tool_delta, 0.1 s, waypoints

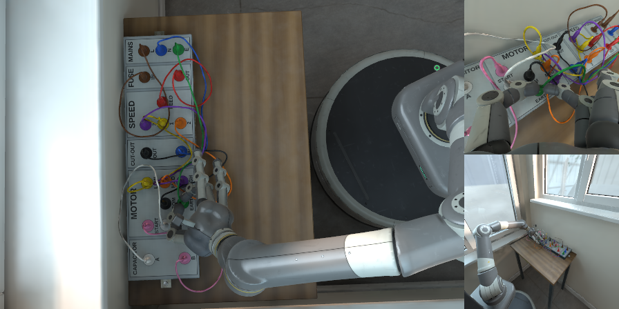R -129 1297 48, -53 71 47, 53 -15 83, 5, tips 0 -16 158, 30 110 169, 0 12 161, -30 111 167. Base. Camera 1373, -1 99 12, 100 1 0

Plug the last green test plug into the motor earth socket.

R497501504499500500495t500522484i500494504m500467473r500494503 B500500500
